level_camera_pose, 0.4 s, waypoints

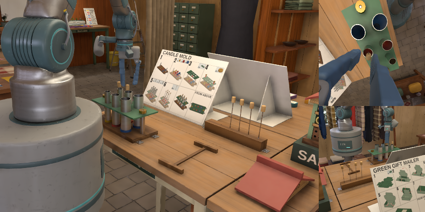R -132 333 1228, 0 100 -1, -100 0 -6, 30. Base. Camera 522, 1 33 94, 100 -3 0
R467583557500600499400500494030 B500500500

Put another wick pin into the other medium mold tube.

R478571554500600499400500494030
